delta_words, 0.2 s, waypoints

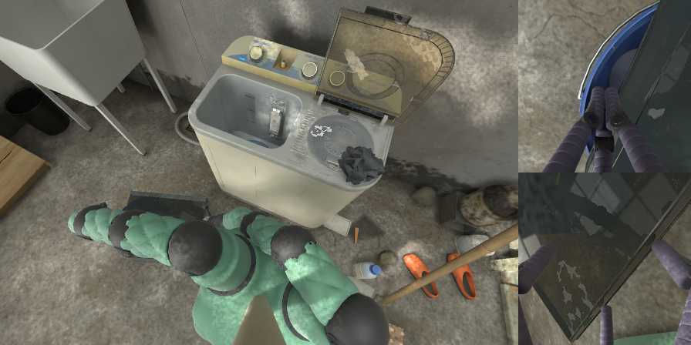R -308 1199 246, -70 71 4, 41 35 84, 102. L -713 1185 265, -12 95 30, 70 -13 70, 2. Camera 1454, 0 91 42, 100 0 0

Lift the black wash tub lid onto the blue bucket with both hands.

R left 2 up 4 away 3 tipaway 1 ccw 1 tipleft 1 L left 12 up 9 tipleft 3 close 2
